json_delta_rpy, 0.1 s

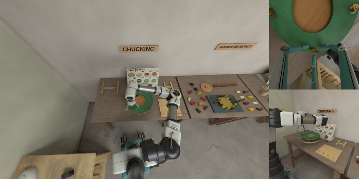R 427 -43 108, 0 0 -100, -100 -7 0, 46, tips 0 -29 199, 26 15 199, -26 15 199. Base. Head -10 58. Camera 89 -18 1007, 52 -9 -85, -17 -98 0

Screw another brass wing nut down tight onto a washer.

{"arm": {"rotation": {"roll": -0.1, "pitch": 0.0, "yaw": 11.3}}}
